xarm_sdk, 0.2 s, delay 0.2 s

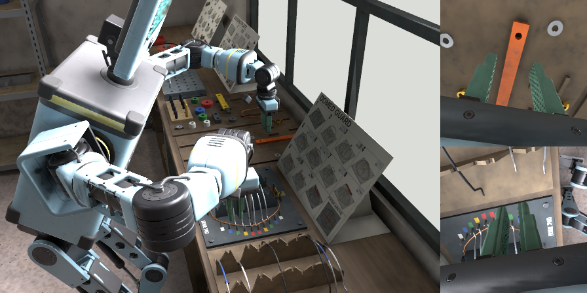R 411 -178 146, 1 1 -100, -95 -30 -1, 13. L 497 418 72, 0 0 -100, -30 95 0, 40. Base. Camera 464 -1029 868, -8 85 -52, 100 8 -4
right.set_servo_cartesian([410.9, -177.9, 145.6, -179.3, 0.3, -72.3])
right.set_gripper_position(99)
left.set_servo_cartesian([497.3, 418.4, 72.1, -179.9, -0.3, -162.5])
left.set_gripper_position(307)
base.move(0.0, 0.0, 0.0)

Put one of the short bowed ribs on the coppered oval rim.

right.set_servo_cartesian([390.1, -268.0, 130.1, -179.6, 0.1, -72.3])
left.set_servo_cartesian([497.5, 418.4, 72.5, -179.9, -0.2, -162.5])
base.move(-0.1, 0.0, 0.0)
